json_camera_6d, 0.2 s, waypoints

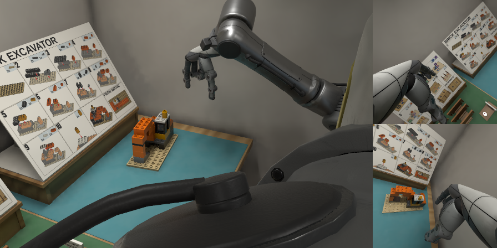R 33 -95 915, 0 87 50, -61 -40 69, 53, tips 11 3 134, 16 99 136, 6 47 80, -11 44 71. L -340 -18 457, 0 87 50, 77 31 -55, 104, tips 9 10 133, 25 -112 135, 6 -113 135, -11 -113 131. Base. Camera 581, 0 -87 -50
{"right": {"position": [0.033, -0.095, 0.915], "rotation": [-0.793, 0.304, -0.528, -0.609, -0.397, 0.686], "gripper": 0.053, "thumb": [0.011, 0.003, 0.134], "index": [0.016, 0.099, 0.136], "middle": [0.006, 0.047, 0.080], "ring": [-0.011, 0.044, 0.071]}, "left": {"position": [-0.340, -0.018, 0.457], "rotation": [0.634, -0.387, 0.670, 0.773, 0.312, -0.552], "gripper": 0.104, "thumb": [0.009, 0.010, 0.133], "index": [0.025, -0.112, 0.135], "middle": [0.006, -0.113, 0.135], "ring": [-0.011, -0.113, 0.131]}, "base": [0.000, 0.000, 0.000]}

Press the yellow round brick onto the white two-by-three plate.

{"done": true}
